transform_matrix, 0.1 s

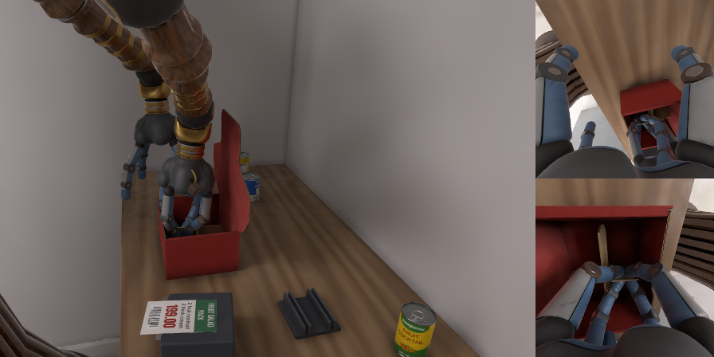R 471 -83 61, -13 -2 -99, -69 72 7, 11, tips 0 -15 177, 15 0 178, -1 15 178, -15 1 178. L 451 77 117, 6 -9 -99, 87 50 0, 195, tips 0 110 179, 110 0 179, 0 -110 179, -109 0 179. Base. Camera 376 -928 532, 31 88 -37, 95 -31 6
right matrix: -0.714 -0.688 -0.130 0.471 -0.691 0.722 -0.022 -0.083 0.109 0.074 -0.991 0.061; gripper: 0.011; thumb: 0.000 -0.015 0.177; index: 0.015 0.000 0.178; middle: -0.001 0.015 0.178; ring: -0.015 0.001 0.178
left matrix: -0.494 0.868 0.056 0.451 0.863 0.497 -0.091 0.077 -0.106 0.003 -0.994 0.117; gripper: 0.195; thumb: 0.000 0.110 0.179; index: 0.110 0.000 0.179; middle: 0.000 -0.110 0.179; ring: -0.109 0.000 0.179
base: 0.000 0.000 0.000

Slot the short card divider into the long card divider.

right matrix: -0.714 -0.687 -0.131 0.471 -0.691 0.723 -0.023 -0.083 0.110 0.074 -0.991 0.069; gripper: 0.018; thumb: 0.000 -0.022 0.178; index: 0.022 0.000 0.178; middle: 0.000 0.022 0.179; ring: -0.023 0.000 0.179
left matrix: -0.494 0.868 0.056 0.452 0.863 0.497 -0.091 0.084 -0.106 0.004 -0.994 0.121; gripper: 0.193; thumb: 0.000 0.104 0.179; index: 0.104 0.000 0.179; middle: 0.000 -0.104 0.179; ring: -0.104 0.000 0.179
